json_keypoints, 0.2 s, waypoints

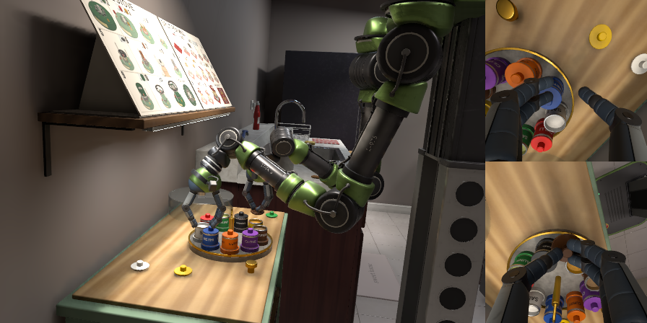R 423 -109 111, 0 -1 -100, -96 29 0, 5, tips 0 -13 145, 12 10 146, -12 9 146. L 546 112 117, -3 9 -100, 90 43 1, 34, tips 0 26 145, 12 -25 147, -12 -25 146. Base. Camera 294 1088 477, 15 -97 -18, -99 -16 5
{"right": {"points": [422.6, -108.7, 230.6, 434.6, -113.0, 110.6, 410.7, -105.7, 110.5], "thumb": [0.0, -12.8, 144.7], "index": [11.5, 9.6, 146.4], "middle": [-11.5, 9.0, 146.2]}, "left": {"points": [549.5, 101.6, 236.7, 570.6, 123.5, 117.6, 521.9, 100.6, 116.9], "thumb": [0.0, 25.8, 145.3], "index": [11.5, -25.3, 146.8], "middle": [-11.5, -25.0, 146.4]}, "base": [0.0, 0.0, 0.000]}

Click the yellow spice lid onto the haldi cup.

{"right": {"points": [412.8, -50.1, 235.9, 421.9, -53.1, 115.8, 402.8, -47.3, 115.9], "thumb": [0.0, -3.6, 140.9], "index": [11.5, 1.7, 143.4], "middle": [-11.5, 3.1, 143.9]}, "left": {"points": [563.1, 160.0, 220.7, 585.4, 180.7, 101.6, 535.6, 160.6, 100.9], "thumb": [0.0, 26.6, 144.9], "index": [11.5, -24.9, 146.9], "middle": [-11.5, -25.1, 146.5]}, "base": [-0.1, 0.1, 0.000]}
